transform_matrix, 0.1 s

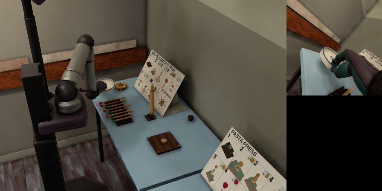R 311 454 839, 28 49 -83, 41 72 56, 0, tips 15 42 123, 22 54 125, 6 53 125, -10 42 56, -22 42 51. Base. Camera 14 -1545 2115, 24 80 -55, 96 -30 0
matrix: -0.869 0.412 0.276 0.311 0.495 0.719 0.487 0.454 0.002 0.559 -0.829 0.839; gripper: 0.000; thumb: 0.015 0.042 0.123; index: 0.022 0.054 0.125; middle: 0.006 0.053 0.125; ring: -0.010 0.042 0.056; little: -0.022 0.042 0.051
base: 0.000 0.000 0.000

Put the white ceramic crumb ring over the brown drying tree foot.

matrix: -0.806 0.492 0.328 0.338 0.591 0.668 0.451 0.407 0.002 0.558 -0.830 0.881; thumb: 0.019 0.078 0.102; index: 0.019 0.035 0.115; middle: 0.005 0.034 0.114; ring: -0.010 0.042 0.057; little: -0.021 0.041 0.051
